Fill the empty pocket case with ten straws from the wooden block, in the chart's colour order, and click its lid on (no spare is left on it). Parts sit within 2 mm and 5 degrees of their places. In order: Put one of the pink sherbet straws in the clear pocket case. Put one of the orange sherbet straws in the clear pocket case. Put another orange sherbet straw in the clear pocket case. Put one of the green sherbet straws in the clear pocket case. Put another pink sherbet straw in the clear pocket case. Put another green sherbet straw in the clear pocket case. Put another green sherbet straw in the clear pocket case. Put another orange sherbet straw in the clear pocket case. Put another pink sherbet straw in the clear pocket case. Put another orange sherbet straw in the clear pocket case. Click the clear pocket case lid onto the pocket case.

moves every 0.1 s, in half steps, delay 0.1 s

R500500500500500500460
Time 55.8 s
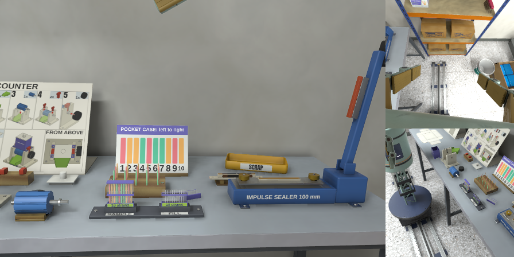C511 R495485304548588494491498400176e392310314

R499502506498496500460
R498508518496490501460
R497514536490482500500
R496520550485474500460
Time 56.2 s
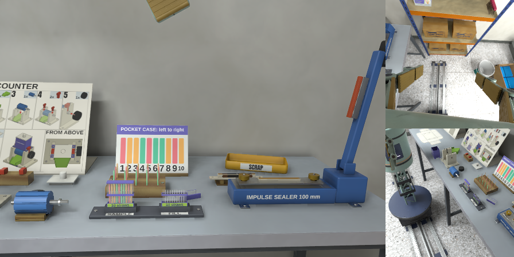C511 R494486307548588494496495400158e392310315

R495524563484470500460
R494524566484466500460
R495524569484464500460
R496522567484466500460
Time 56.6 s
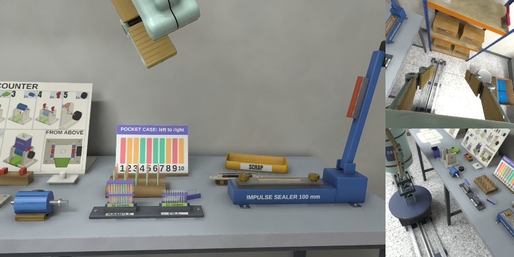C511 R493491320549587494520482404100e397312322

R496524567484466500460
R494524566484466500460
R494524566484466500460
R496524567484464500460
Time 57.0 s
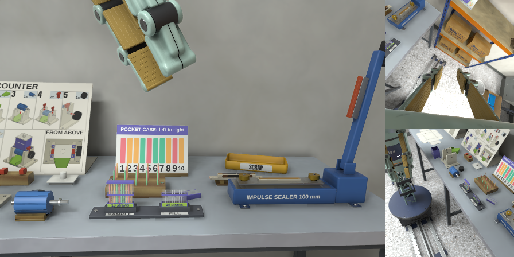C511 R491497334551586494543469415042e402315330

R496524567484464500465
R494524566484466500500
R494524566484466500500
R494526566484464500500
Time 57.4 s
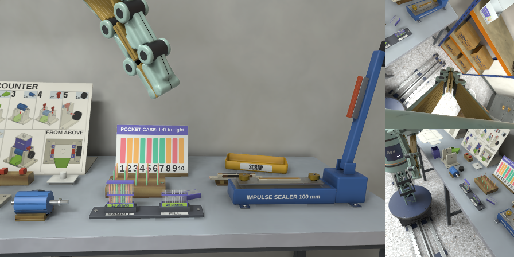C511 R490502349552585496563458434000e406319340

R494524566484464498500
R494524566484466498500
R496526567484466498500
R494526566484466498500
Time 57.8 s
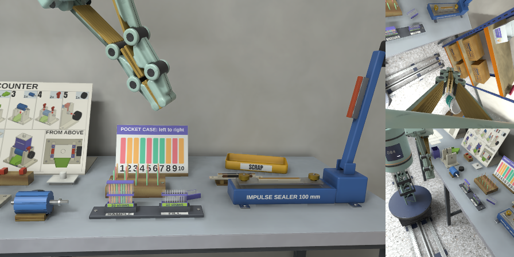C511 R489508363554584497576450459000e410323351

R494524566484466498500
R494524566484464498500
R494526565482466498500
R494526565482466498500
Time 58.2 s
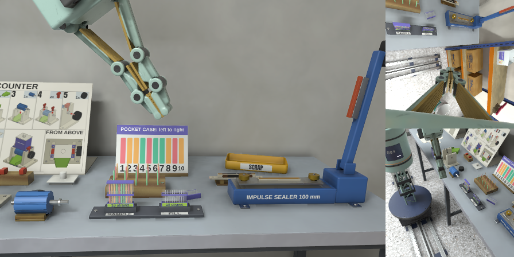C511 R487513377556583500582445487000e413328362

R494524566483466496500
R494524565484466496500
R494526566484466496500
R494526566483466496500
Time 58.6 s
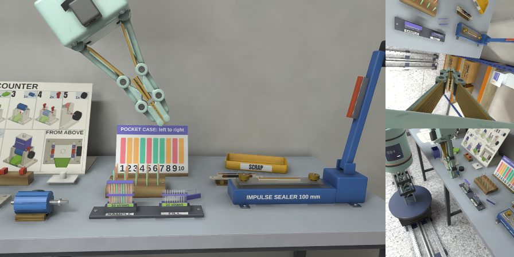C511 R486519391558582502581443515000e415334374

R494526566483466496500
R494526566483468496500
R492524564483468496500
R492524566483466496500
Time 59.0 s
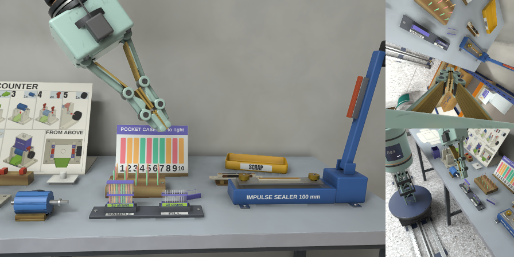C511 R485525406559580505572445543000e416340386

R494524565483466494500
R494526565483468494500
R494526566483468494500
R494526566483468494500
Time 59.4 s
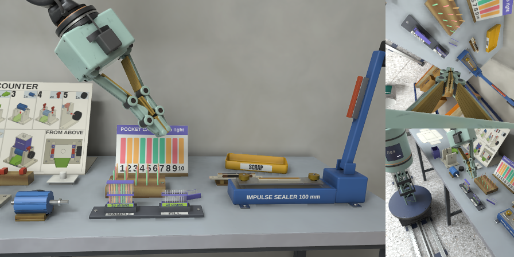C511 R483530420561579508556450566000e415347397

R494526566483468494500
R494524566483468494500
R494524565483468494500
R494524565484468492510
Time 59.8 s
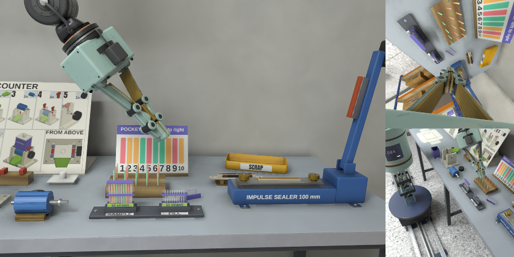C511 R482536434563577511536459584000e414354408

R492526564482468491507
R492526566482468491500
R494530558481470493500
R496532550481472493500
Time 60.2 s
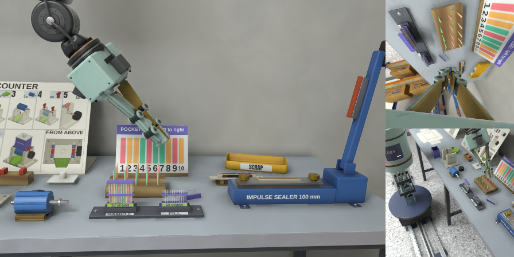C511 R480542448564575515513471595004e412361417

R496538532483474496500
R498542518484478498500
R501536504486484499500
R500524502492490500500
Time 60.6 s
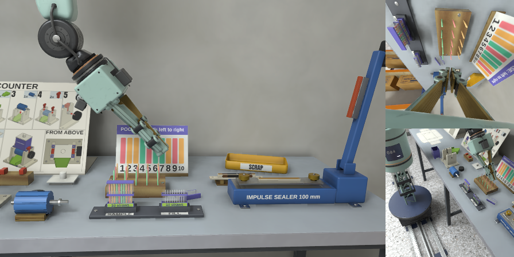C511 R480550454564576515495485599004e412369425

R500512500496494499500
hold
R500502500
hold
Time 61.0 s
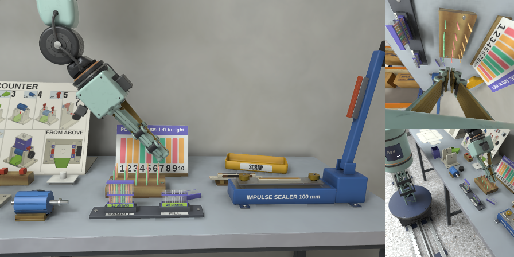C511 R480553455564576515491488599004e413372426

hold
R500504502
R499514506
R498520508
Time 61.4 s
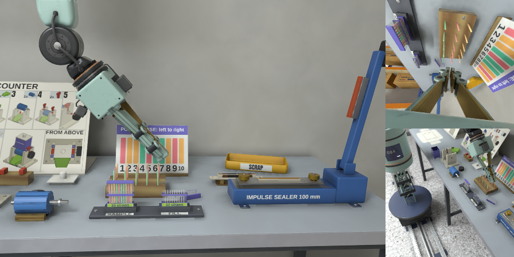C511 R480554455563576515491488599004e413373426

R499518504
R498510500
hold
hold
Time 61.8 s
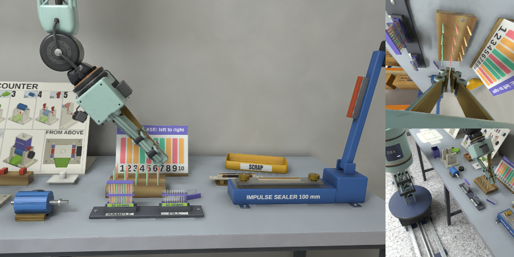C511 R480557456564576515491488599004e414376428

R500502500
R500508502500500502500
R500514502
R500516502
R500514502
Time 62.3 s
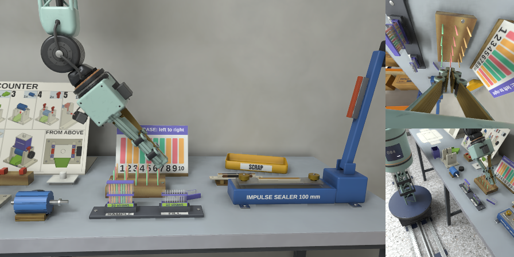C511 R479558456563576515492488599004e415377429

R500510502
R500506500
R500506500
R500504500498500500500
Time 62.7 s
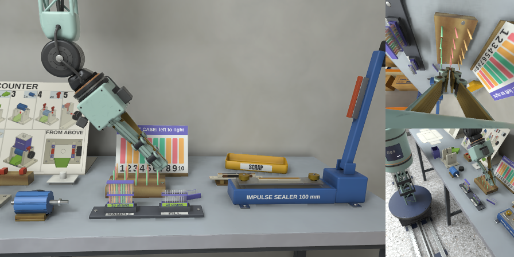C511 R479560456563576515492488599004e415379430

R500500500492500498500
R500498502488500499500
R499498504485500500500
R499498504486502499500
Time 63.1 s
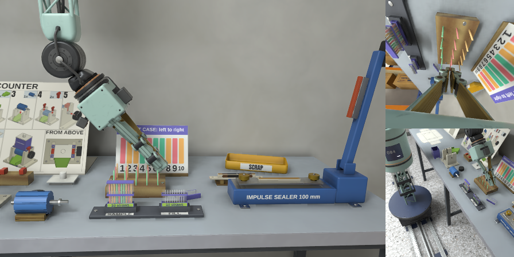C511 R479561456564576512491491599003e414380431

R500500502490502500500
hold
R500500498
hold
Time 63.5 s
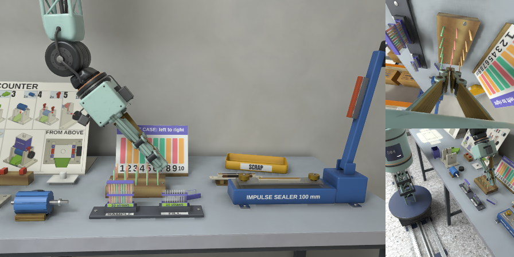C511 R479561457564577505492500600003e411380433

R500496500
R500480500
R500460500500498498500
R499434496
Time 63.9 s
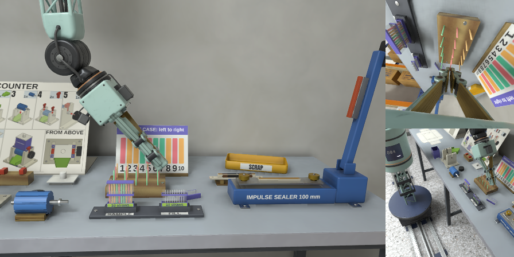C511 R479559457564577505492500600003e411378433

R503416488500500500500
R509428455
R518454420
R523482401
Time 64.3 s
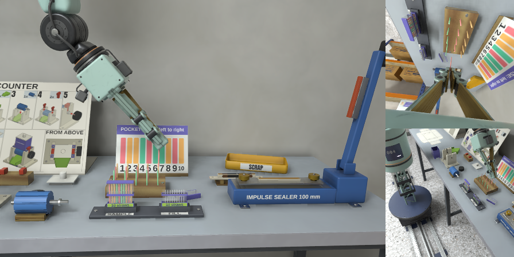C511 R480544452564576506491500600003e408365424

R522498396
R521504406
R518506422
R511506447
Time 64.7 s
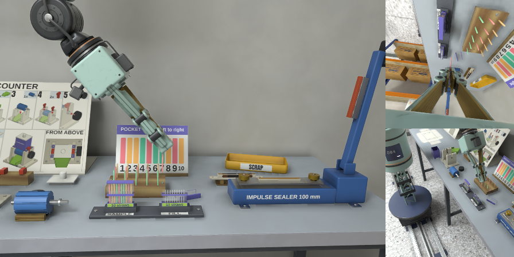C511 R485542431564577507491499600003e417360412

R505508470
R503506488
hold
hold
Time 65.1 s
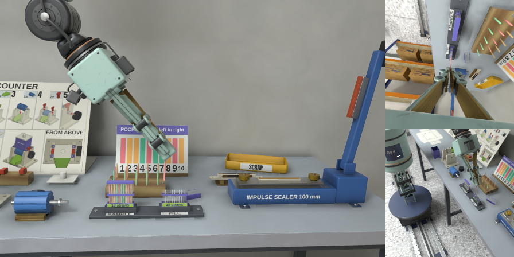C511 R486543424564577507491499600003e421361408

hold
R498502501499500496500
R496506501498500493500
R494514500498500493500
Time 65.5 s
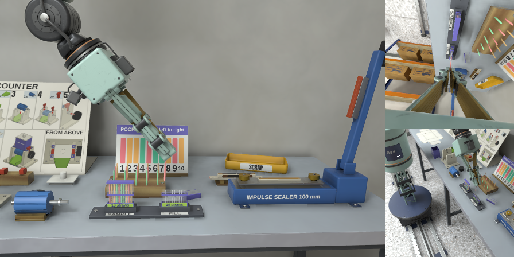C511 R486543424564576506491500600003e421361409

R496520499497500495500
R498524500
R500524500
R499528498
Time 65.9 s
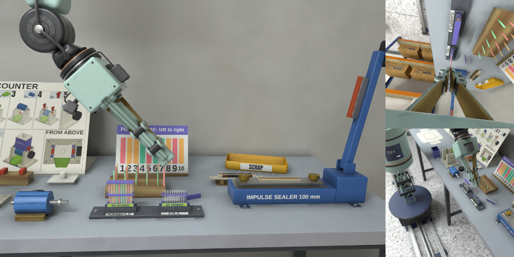C511 R485547424567574505491502600003e422367413

R500534500
R500540500
R500544500
R500534502502500499500
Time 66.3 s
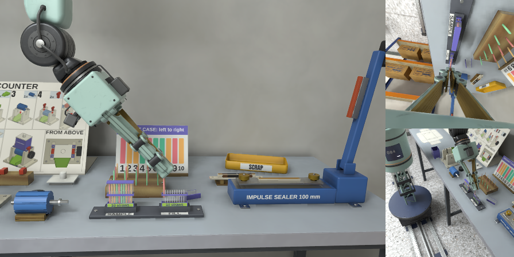C511 R485554423567574505491502600003e425374417

R500524500502500500506
R500510500500500500500
hold
hold
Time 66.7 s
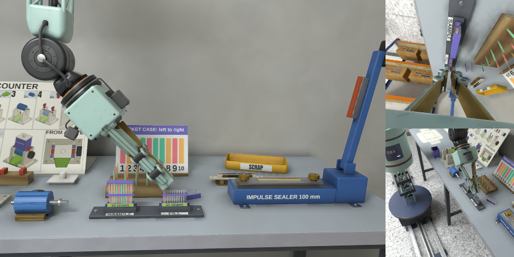C511 R485560424568573505491501600012e427379419

R498498500
R500482500
R499466506502500500495
R494462533504500501500
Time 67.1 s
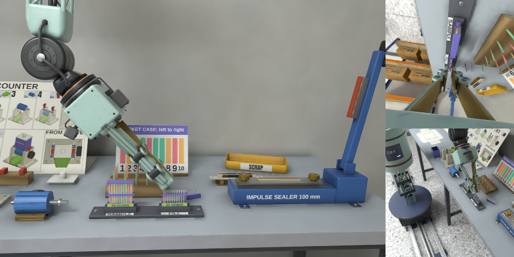C511 R485558424568573505491501600012e427378418

R489470569505500503500
R484484595507500504500
R482492603511500505500
R481500607511500505500
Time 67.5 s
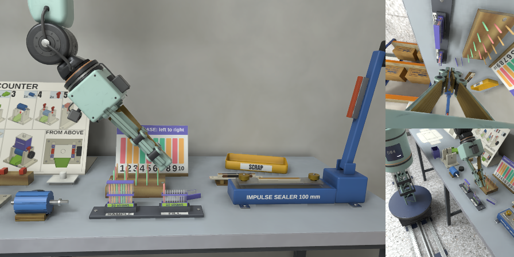C511 R483552436566574508491497600004e419371421

R482502605511498505500
R486510589509498504500
R489518567510498502500
R494522540
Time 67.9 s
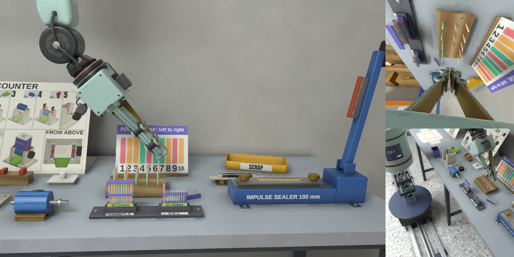C511 R479553458564576512492491599004e410373429

R499522514
R502514500
hold
hold
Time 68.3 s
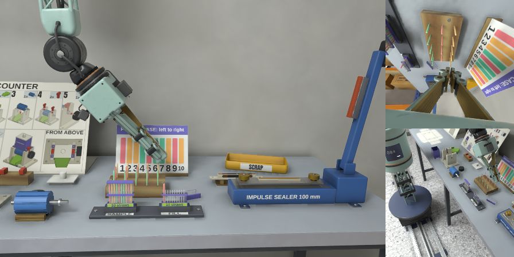C511 R478557463564576514492488599004e410377432

hold
hold
R500508500500500502500
R500516502
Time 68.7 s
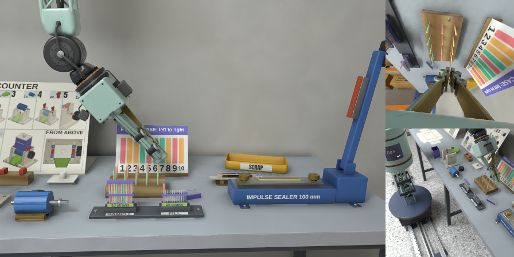C511 R478557463564576515491487599004e411377432

R501516502
R500512500
R500510498
R500510500
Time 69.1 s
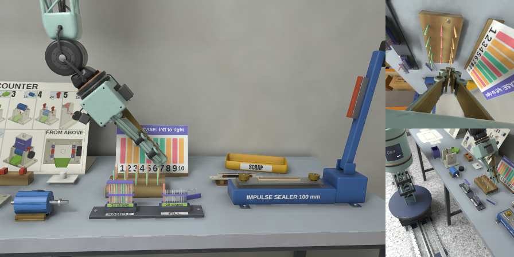C511 R479559464563576515492488599004e411379433

hold
hold
R502500500494500499500
R501498502486500499500
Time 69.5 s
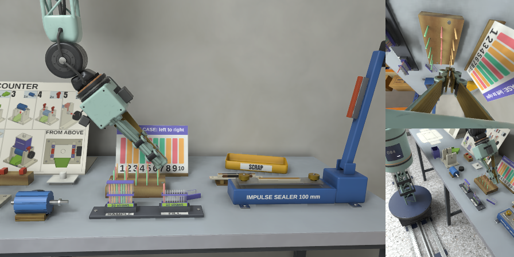C511 R478561464563576515492488599004e412380433

R499498504484500498500
R499494504484500498500
R500482502
R500464500
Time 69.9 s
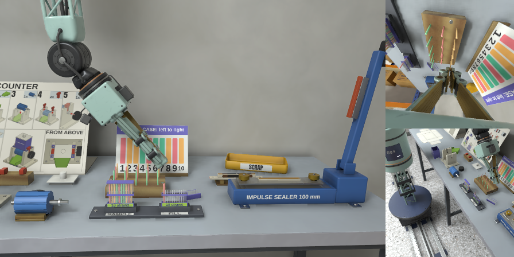C511 R479560464564577507491498600003e409381436

R501438496
R502422490
R507428463
R515448432
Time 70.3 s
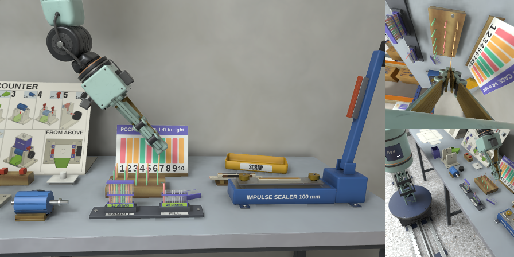C511 R479548463564576506491499600003e405370431

R522476411
R523492399
R523502399498502500500
R522504403
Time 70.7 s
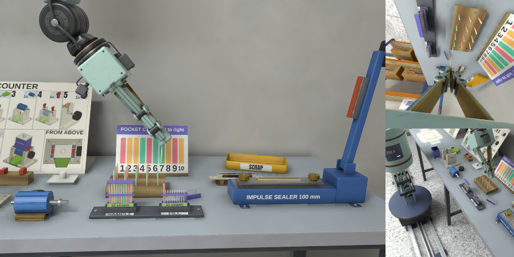C511 R483541446564577507491499600003e411362419

R519504414
R516506430
R512508453
R506508475
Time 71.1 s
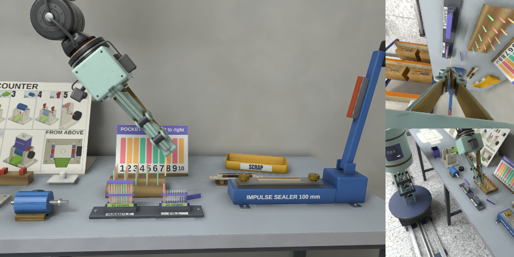C511 R487542427564577507491499600003e420361409

R500506490
hold
R500500500
hold
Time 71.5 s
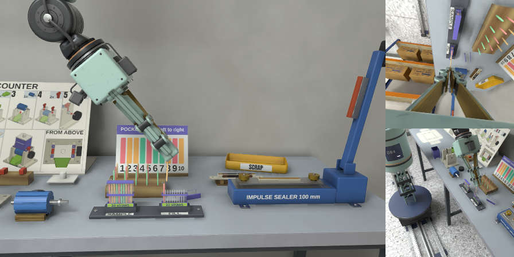C511 R487543424564577506491499600003e422361408

hold
R498502501499500496500
R496506501498500493500
R496518501500500494500
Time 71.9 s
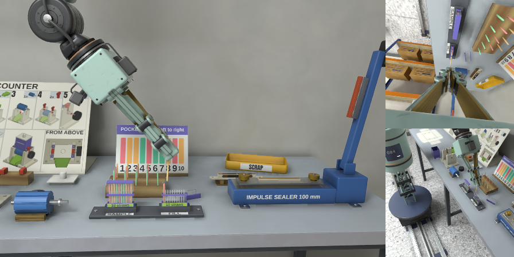C511 R487543424565576506491500600003e422362409

R496526499499500496500
R498530500
R500532500500500498500
R500540498
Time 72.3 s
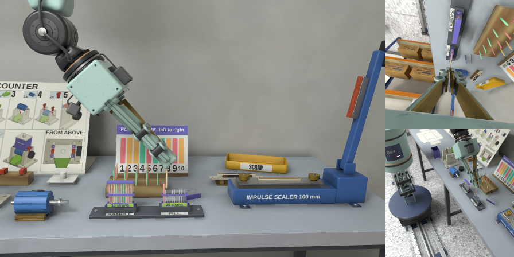C511 R486548424567574505491501600003e423368413

R500548500
R500544500
R500530500500500500506
R498514500
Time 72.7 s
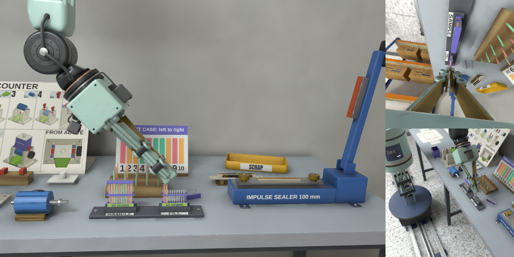C511 R487557424568573505492501600003e427377417

hold
hold
R500498500
R500482500
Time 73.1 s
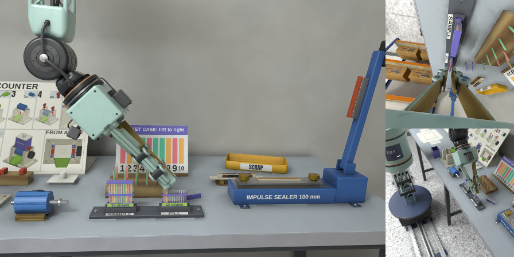C511 R486559424568573505492501600012e428379418

R499464506500500500495
R487460536503500503500
R474472570507500504500
R465486592509500504500
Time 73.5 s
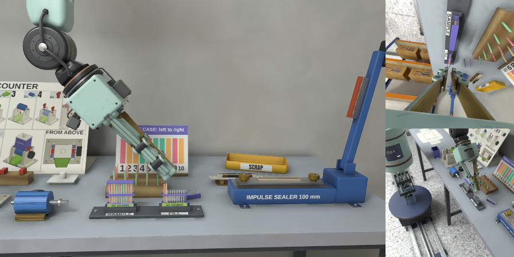C511 R485553427567574506491499600011e424373417

R460496601509500504500
R459500605509500504500
R460504601509498504500
R466510586509498504500
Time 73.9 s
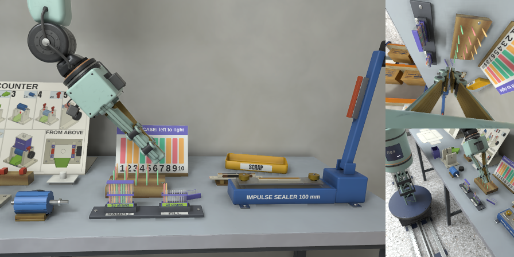C511 R477552448565575510492493599004e412371426

R475518568509498504500
R486522540
R497522514
R502514500
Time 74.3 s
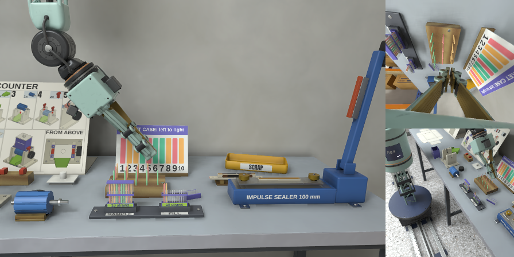C511 R471555463563576514493489599004e406374434

hold
hold
hold
R500502500
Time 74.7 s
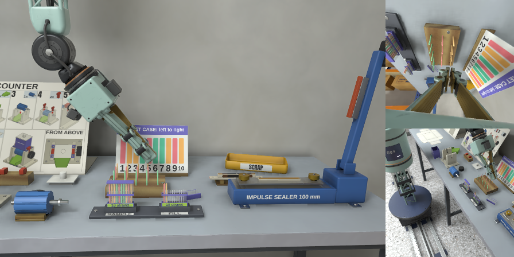C511 R471557463563576515492488599004e407376434

hold
R500502500
hold
hold
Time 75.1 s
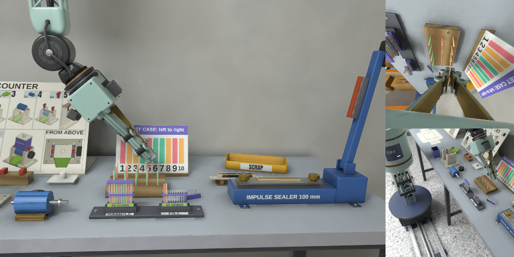C511 R471557463563576515491488599004e407376434

hold
R500506500
R500514500502500500500
R500516502
R502514500
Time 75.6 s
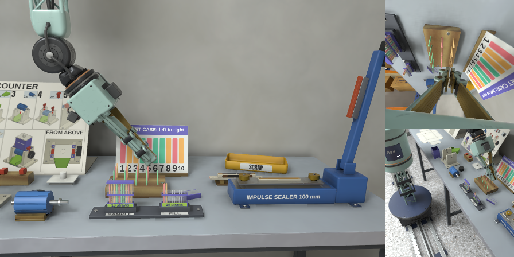C511 R471559463563576515492487599004e407377434

R500510500
R500508500
hold
R502504500498500500500
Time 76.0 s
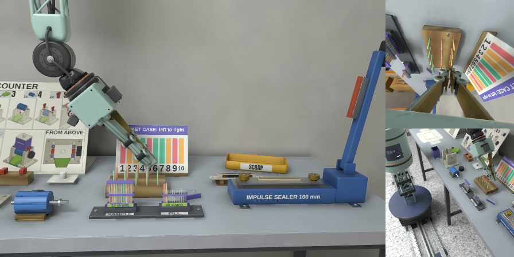C511 R472561463563576516492487599004e408379435

R502502500492500498500
R500500502486500499500
R499498504484500498500
R499494504484500498500
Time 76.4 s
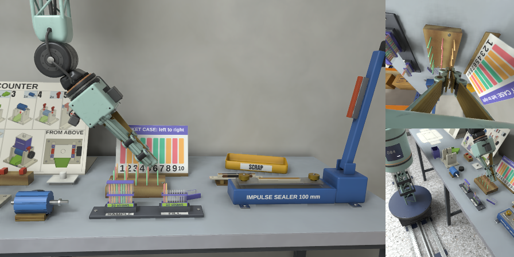C511 R472561463564576512491492599004e407380437

R499482504490500500500
R498462500
R501436494
R505420489
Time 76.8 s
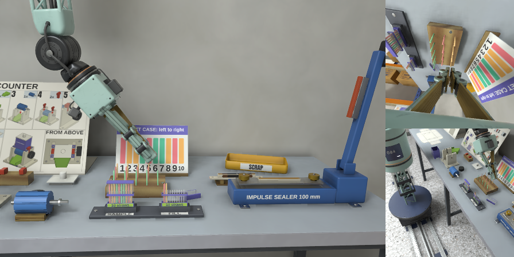C511 R472555463564577506491499600004e403377437

R516428461
R532450432
R540478413
R542494405
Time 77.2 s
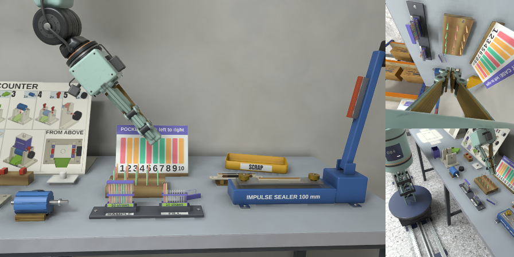C511 R476542453564577507491499600004e403363426

R543502402
R543504404
R536504416
R529504433
